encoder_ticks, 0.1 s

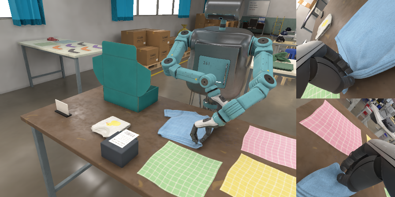R joints 70 -1 -84 79 61 -51 2, 425 174 863, 1 4 -100, 22 97 4, 0, tips 16 42 122, 22 57 124, 4 55 124. L joints 68 17 -57 42 90 -60 -73, 629 128 827, 12 -2 -99, -20 98 -5, 1, tips 16 -40 123, 21 -56 125, 4 -56 124. Torso joints 301. Base. Camera 1418 345 1395, -76 -50 -42, -56 83 3
2848,2037,1088,2950,2743,1465,2071,0,16,42,122,22,57,124,4,55,124,2819,2240,1396,2525,3071,1361,1218,1,16,-40,123,21,-56,125,4,-56,124,301,0,0,2048

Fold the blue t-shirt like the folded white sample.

2859,2094,1107,3020,2767,1451,2061,0,17,50,119,21,49,121,4,54,123,2826,2238,1390,2540,3061,1358,1243,0,16,-41,123,21,-53,124,4,-55,124,301,0,0,2048
